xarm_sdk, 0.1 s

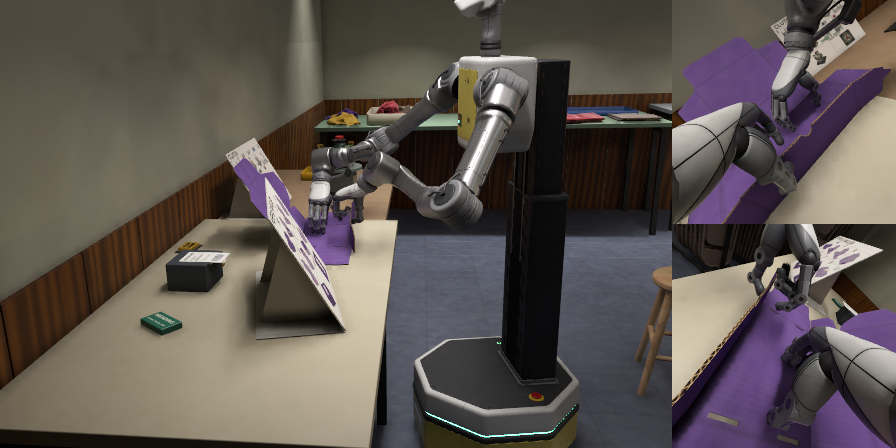R 580 -54 798, 1 1 -100, 23 97 1, 76, tips 11 4 133, 24 96 135, 6 95 135, -11 98 131. L 507 58 842, 4 -17 -99, -89 45 -11, 15, tips 16 -31 124, 17 -77 124, 6 -47 80, -11 -44 72. Base. Camera 651 1975 1385, -5 -96 -28, -100 6 -3
right.set_servo_cartesian([579.7, -53.7, 797.6, 179.4, 0.5, 166.4])
right.set_gripper_position(622)
right.move_thumb(11.0, 3.7, 133.3)
right.move_index(23.9, 96.5, 135.3)
right.move_middle(5.9, 95.1, 134.7)
right.move_ring(-11.1, 97.5, 131.4)
left.set_servo_cartesian([506.8, 58.4, 841.7, -173.5, -7.4, -117.5])
left.set_gripper_position(122)
left.move_thumb(16.3, -30.9, 123.6)
left.move_index(17.5, -77.0, 123.7)
left.move_middle(6.4, -47.0, 80.5)
left.move_ring(-10.6, -43.6, 71.7)
base.move(0.0, 0.0, 0.0)

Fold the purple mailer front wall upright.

right.set_servo_cartesian([577.4, -54.6, 786.3, 180.0, 0.0, 166.9])
right.set_gripper_position(606)
right.move_thumb(11.1, 6.0, 133.5)
right.move_index(24.7, 96.2, 135.6)
right.move_middle(6.3, 96.0, 135.5)
right.move_ring(-11.1, 98.0, 131.4)
left.set_servo_cartesian([497.3, 63.6, 836.1, -175.7, -4.1, -109.4])
left.set_gripper_position(163)
left.move_thumb(15.3, -25.4, 122.5)
left.move_index(17.2, -76.9, 123.2)
left.move_middle(6.4, -47.0, 80.8)
left.move_ring(-10.6, -43.6, 71.3)
